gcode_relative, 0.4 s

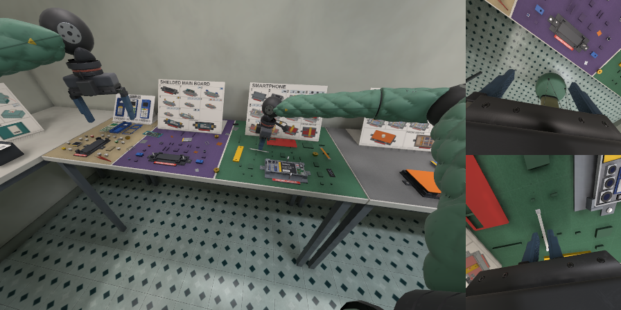R 766 -269 33, 4 12 -99, -94 34 0, 17. L 669 284 279, 0 0 -100, 0 -100 0, 110. Base. Camera 147 -15 486, 78 -14 -62, -17 -98 0

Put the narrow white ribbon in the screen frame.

T1 G91 G1 X1.4 Y4.0 Z-14.1 A-0.2 B0.1 C-0.3 S17.3
T2 G91 G1 X0.3 Y0.5 Z-0.3
